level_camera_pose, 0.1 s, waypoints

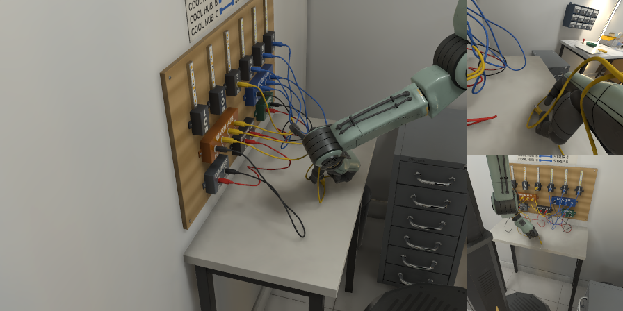R 198 755 1074, -24 89 37, 85 1 53, 7, tips 22 37 129, 24 75 130, 8 52 89, -13 48 80. Base. Camera 780, -3 53 85, 100 6 0
R550689518476589537585501553007t500500500i500500500m500500500r500500500 B500500500

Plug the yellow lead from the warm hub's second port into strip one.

R550689519477590537586501552007i500499500m500500499r500501499
